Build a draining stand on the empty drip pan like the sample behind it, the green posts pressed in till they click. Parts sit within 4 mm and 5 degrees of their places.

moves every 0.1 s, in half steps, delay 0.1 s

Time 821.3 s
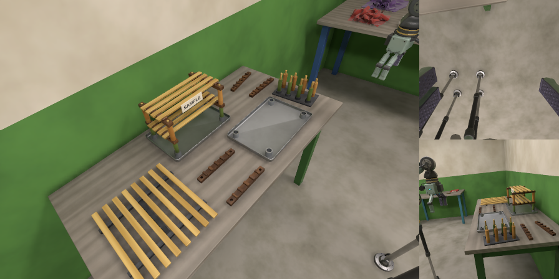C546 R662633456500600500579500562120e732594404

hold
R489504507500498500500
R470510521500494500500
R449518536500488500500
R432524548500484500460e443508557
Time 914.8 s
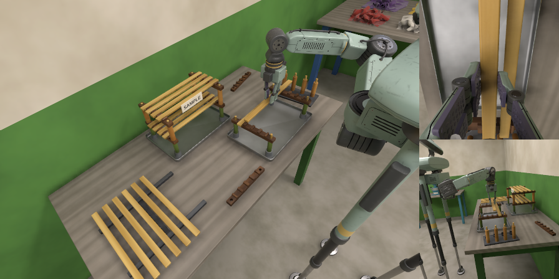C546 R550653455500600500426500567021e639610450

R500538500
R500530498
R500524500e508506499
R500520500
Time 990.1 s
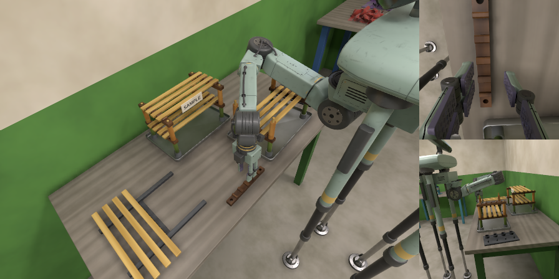C546 R517676372500600500428500570039e533606460

hold
hold
R500500502498500500500
R500500500
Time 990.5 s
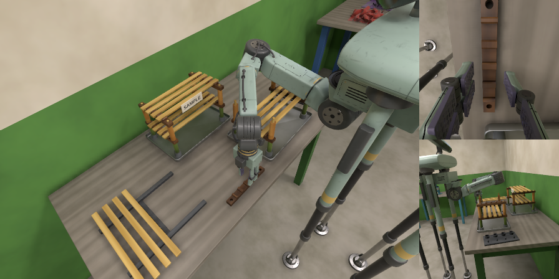C546 R517677371500600500428500569039e532606459

R500504500e502494500
R500524500
R498546500
R498554500
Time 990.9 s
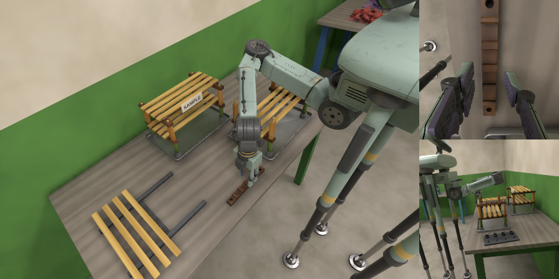C546 R517680371500600500427500569039e532607459

R500552500
R502538500
R500522498
R500510498
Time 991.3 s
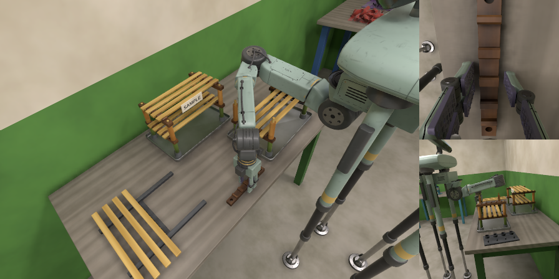C546 R517690371500600500428500569039e530613459

R500504500
hold
R500500502500500500461
hold
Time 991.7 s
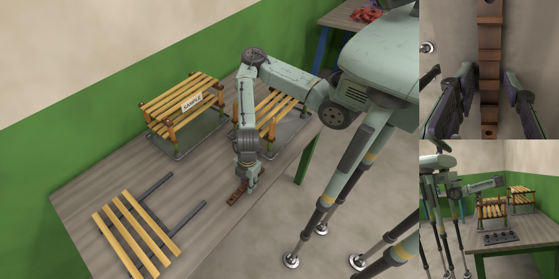C546 R517691371500600500427500569039e530613459

hold
hold
hold
hold
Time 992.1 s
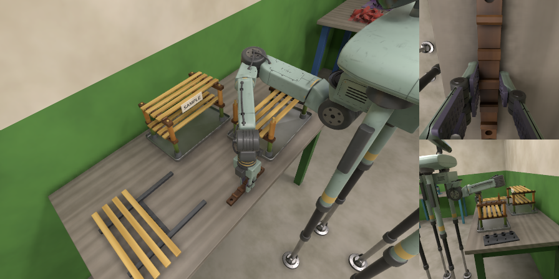C546 R517691371500600500427500569024e530613459

hold
hold
hold
hold
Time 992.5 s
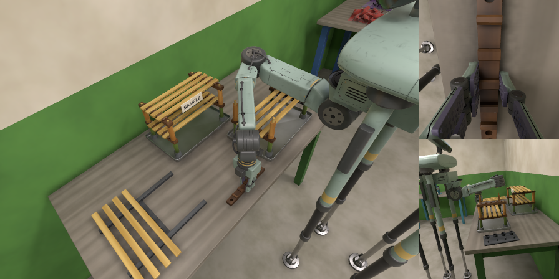C546 R517691371500600500427500569023e530613459

R500476500e504480498
R500452500
R501434508500508500500
R502426520500518500500
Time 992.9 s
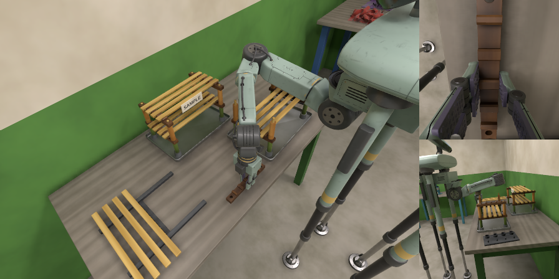C546 R517684371500600500428500569023e531610459

R503428532500528500500e542458524
R505434539500534500500
R506438541500538500500
R506440541500538498500
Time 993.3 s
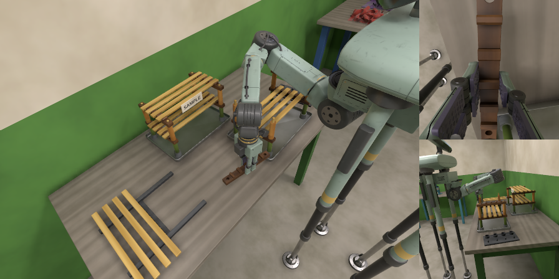C546 R518669378499600499445500584023e540602465

R504440541502538498500
R504440541502538498500e536500525
R506440541500538500500e538506525
R506442543500536500500
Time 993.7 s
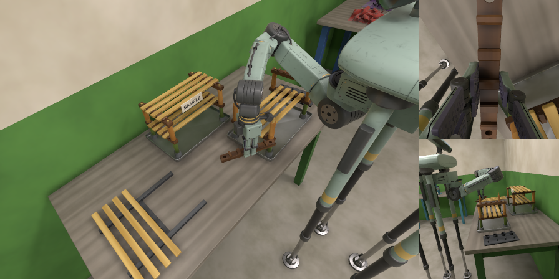C546 R519654388500600499475500597023e553598473

R504444543502536500500
R505450539500538498500
R505456539500536498500
R506460543500536500500
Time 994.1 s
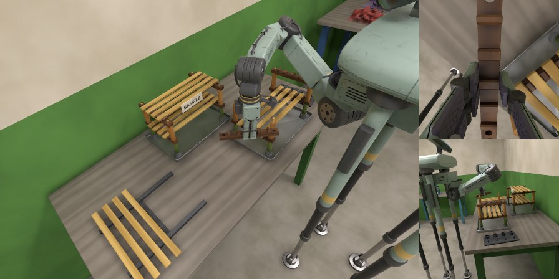C546 R521642397500600500503500600023e564593476

R506468541500536500500
R506472541500538500500
R504476541502538500500
R504478541502536498500e548480504
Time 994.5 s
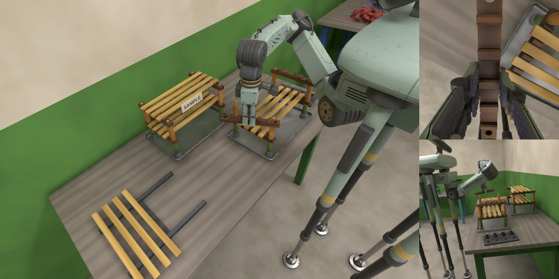C546 R522636406499600500531500595023e575590479

R506482541500538498500e550482502
R506488541500536500500e548488504
R505490539500534500500
R505494533500530500500
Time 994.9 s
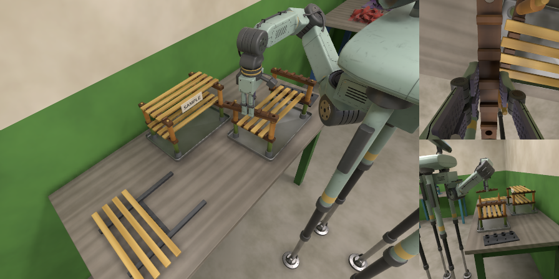C546 R523633415500600499556500583023e585588479

R504496526502524500500e524504504
R502498520502518500500e512508505
R501500512500512500500e504508504
hold
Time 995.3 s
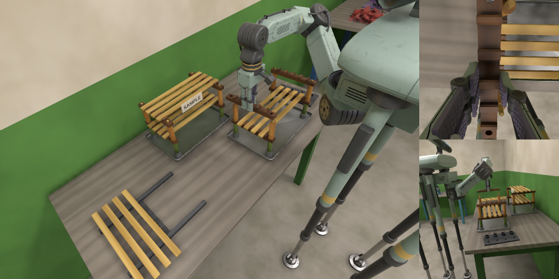C546 R524632420500600500567500574023e589588480

hold
hold
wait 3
R509504511
R520510520
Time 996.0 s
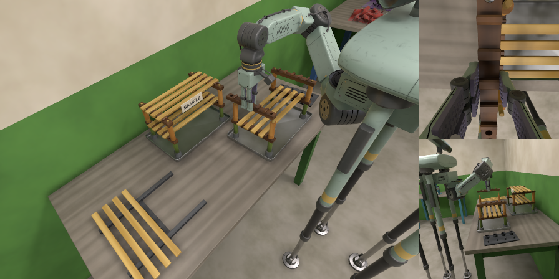C546 R524632420500600500567500574023e589589480

R520514520
R513514515
R507514509502498498500
R502514502
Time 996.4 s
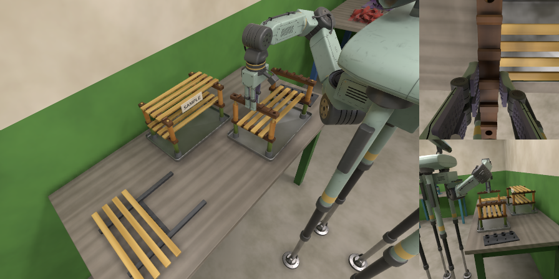C546 R528636424500600500567500574023e594593483

R500516500500500500500
R500518500
R500520500
R500520500
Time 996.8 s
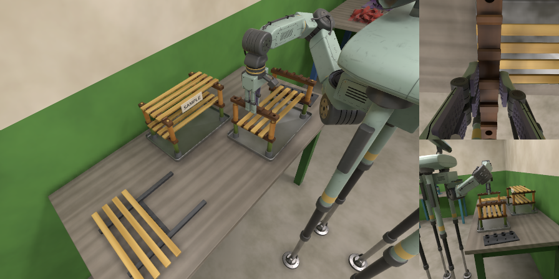C546 R528640424500600500567500574023e594595483

R500520498
R500516500
hold
hold
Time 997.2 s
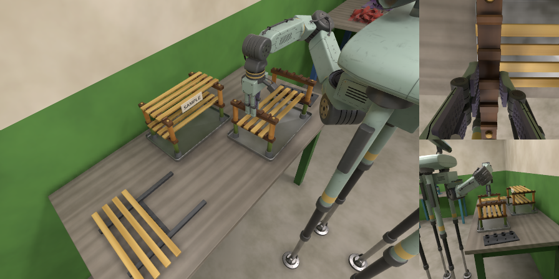C546 R528643424500600500567500574023e594596484

hold
R500504500500500500510
hold
hold
hold
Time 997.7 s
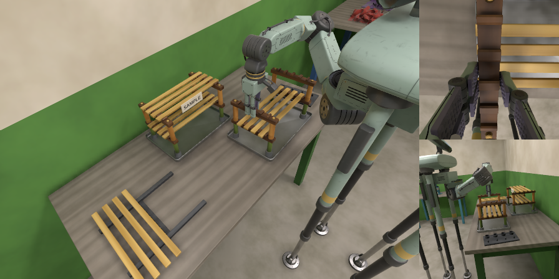C546 R528643424500600500567500574033e594596484

hold
hold
R500478500
R496458498500500500497
R479452486
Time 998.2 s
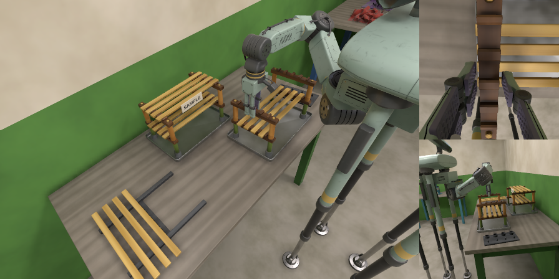C546 R528641424500600500567500574033e594596484

R458460470
R438486456
R424514449e397500481
R420534445500502500500e391516480
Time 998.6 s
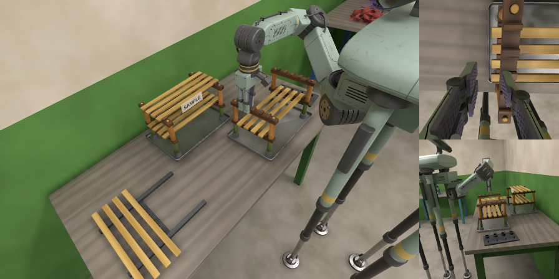C546 R520634418500600500567500574030e584589480

R422544447e404510474
R424548447e404526474
R424552447e402544473
R424556449
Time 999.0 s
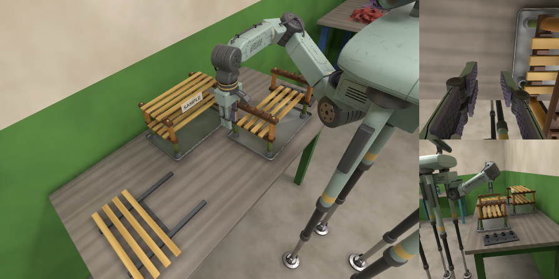C546 R500644405501600500568499574030e555595473

R426556449
R426554447500502502500
R426554449
R426556451e436526450
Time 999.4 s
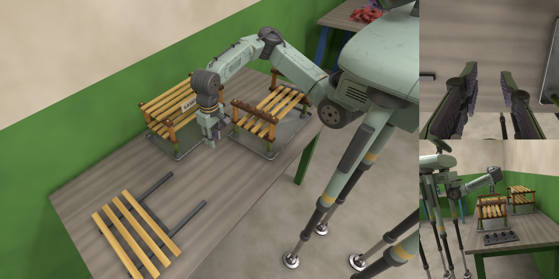C546 R486654395501600500568499573030e542600466

R428554452e440526449
R426554447e441530445
R428554450e445534443
R434552454500502502500e453530444
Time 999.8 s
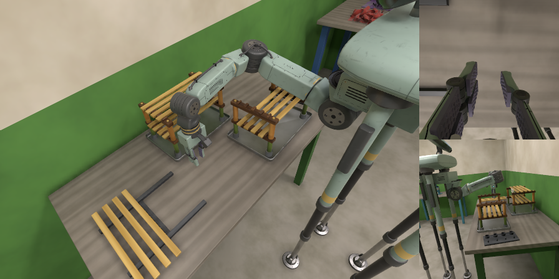C546 R470665384501600500568499573030e527606453

R441546461
R453536468
R466526477
R481514488
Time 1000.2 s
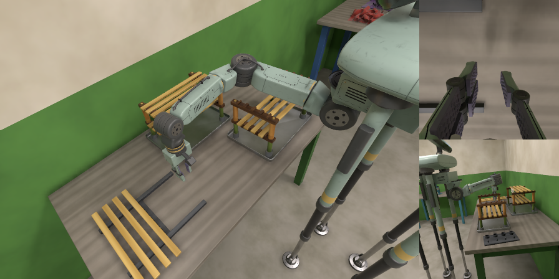C546 R457675375501600500569499572030e518612441

hold
R498502500
hold
R500500500
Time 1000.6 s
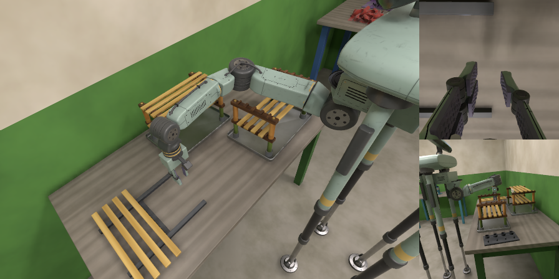C546 R455677374500600500569500572030e517613439

B499504500
B497510500
B496518500
B495525500
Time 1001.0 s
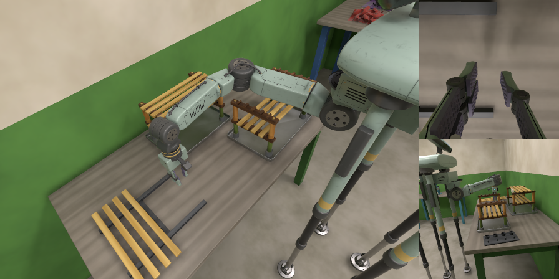C546 R453677372500600500569500572030e514613436

B494530500
B492533500
B492537500
B492539500
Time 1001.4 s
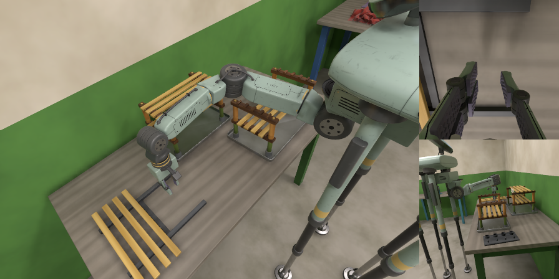C546 R445677362500600500569500572030e507613428

B492539500
B492537500
B492536500
B493532500
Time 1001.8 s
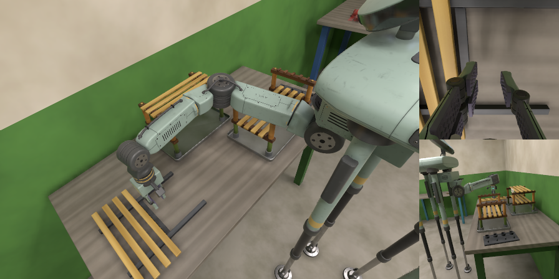C546 R433677347500600500569500572030e494613411

B494527500
B495521500
B497514500
B499507500
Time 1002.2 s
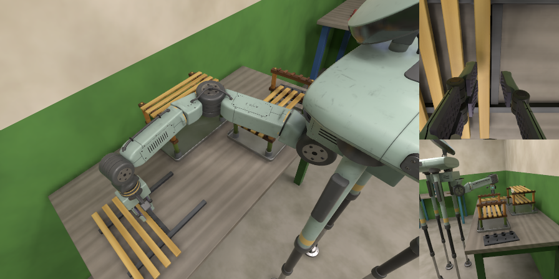C546 R426677338500600500569499572030e488613403

hold
hold
hold
hold
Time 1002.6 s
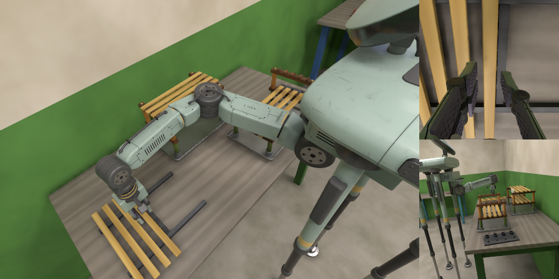C546 R425677338500600500569500572030e487613403

R500504500
R500518500
R500534500
R502540500
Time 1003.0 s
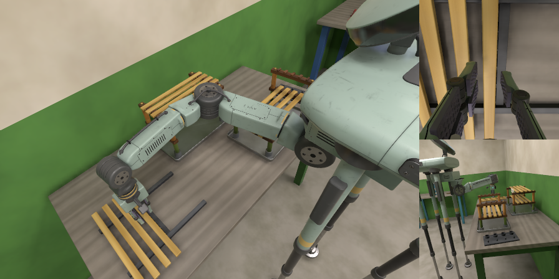C546 R425678338500600500569500572030e487614403

R502538500
R500528500
R500518500
hold
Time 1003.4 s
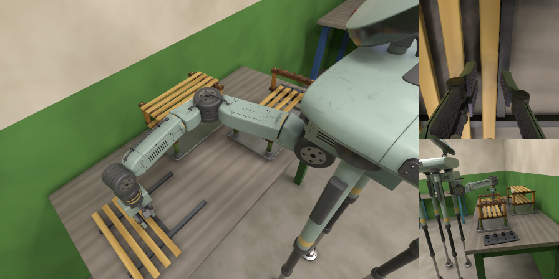C546 R425686338500600500569500572030e487619404

hold
R500500500500500500470
hold
hold
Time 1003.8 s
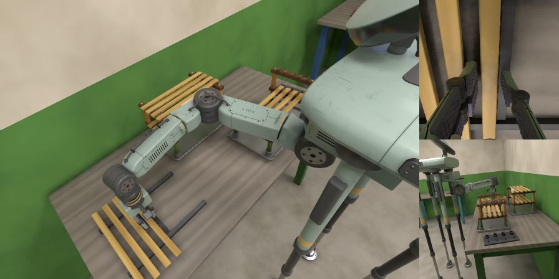C546 R426687338500600500569500572029e487619404

hold
hold
hold
hold
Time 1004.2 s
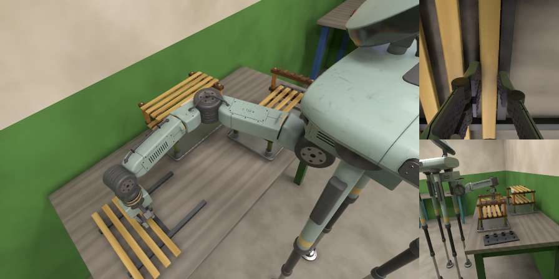C546 R426687338500600500569500572022e487619404

hold
hold
hold
R500476500e502484500
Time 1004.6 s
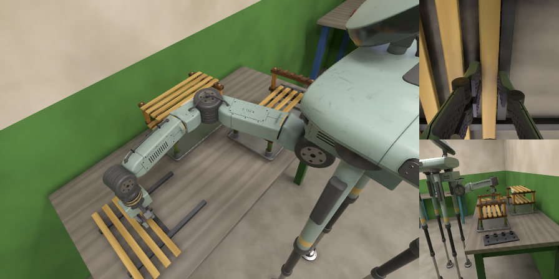C546 R426687338500600500569500572021e487619404

R502452504e506468503
R520438522500492500500
R538434543500484500500
R553440559500478498500
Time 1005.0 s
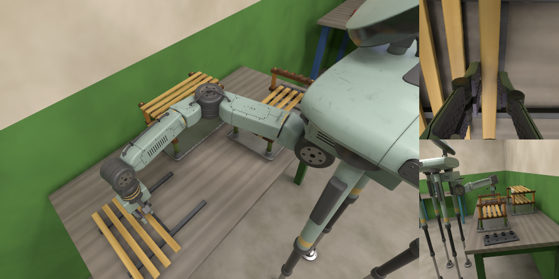C546 R427679340500600500567500574021e489614406

R565444566500474498500e556466569
R568450568500474498500
R568450572500474498500
R568452572500474498500
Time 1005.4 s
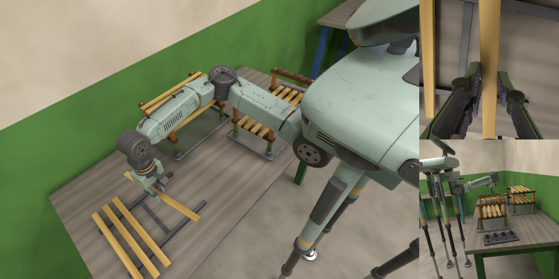C546 R442665355500600500551500586021e504607425

R568452572500472498500e575482561
R568450572500472498500e580478555
R570450574500474498500
R568452572500474498500
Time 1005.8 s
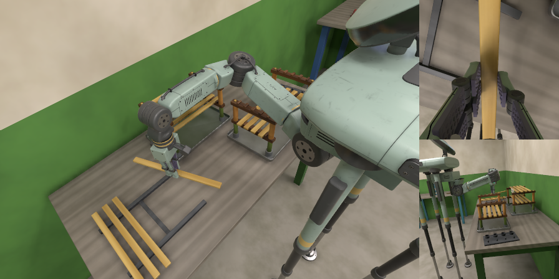C546 R457654371499600500532500595021e522603437

R568452572500472498500
R568450572500472498500e583498537
R568452570500474498500e592480528
R568454572500474498500e599472521
